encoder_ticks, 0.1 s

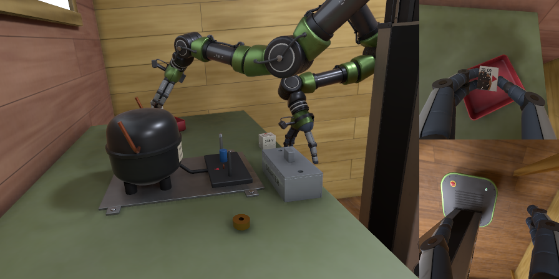R joints 2 -45 126 38 -94 72, 160 -157 751, 0 0 -100, 26 -97 0, 126, tips 0 -75 146, 12 74 147, -12 74 147. L joints -45 41 62 9 -55 119, 645 -283 957, 58 3 -82, 0 -100 -4, 25, tips 0 19 144, 12 -23 146, -12 -23 146. Torso joints 613. Base. Camera 564 766 1154, -8 -94 -32, -99 11 -8
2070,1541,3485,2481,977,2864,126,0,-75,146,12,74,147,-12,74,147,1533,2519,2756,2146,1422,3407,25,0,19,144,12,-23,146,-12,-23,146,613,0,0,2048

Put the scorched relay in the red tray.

2072,1542,3484,2481,976,2862,126,0,-75,146,12,74,147,-12,74,147,1532,2529,2679,2158,1488,3388,10,0,-10,129,12,6,134,-12,6,134,613,0,0,2048
